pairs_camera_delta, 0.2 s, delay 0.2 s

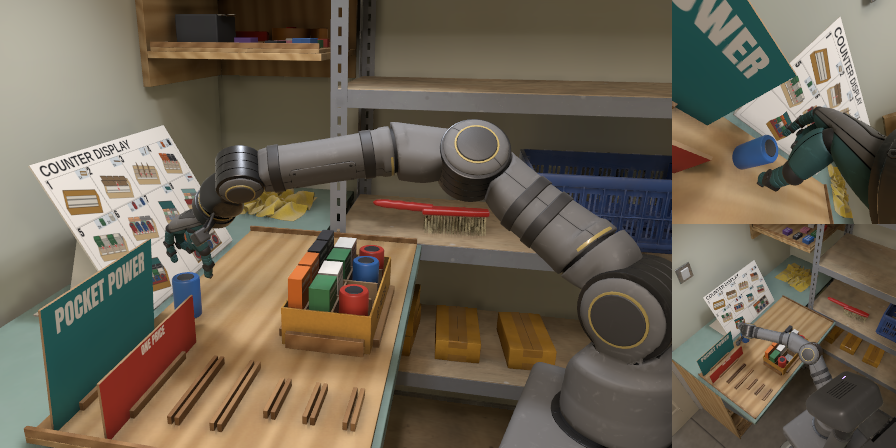R -233 64 907, -3 84 54, -85 -30 42, 40, tips 12 3 104, 12 76 105, 6 36 62. Base. Camera 461, 1 -95 -32

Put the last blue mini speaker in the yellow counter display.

position x=-16 y=+0 z=+21 rotation rx=+0.9 ry=-3.5 rz=-0.9 grip=+1 thumb thumb_x=+0 thumb_y=+0 thumb_z=+0 index index_x=+0 index_y=+0 index_z=+0 middle middle_x=+0 middle_y=+0 middle_z=+0 | base forward=+0 left=+0 turn_left=+0.0
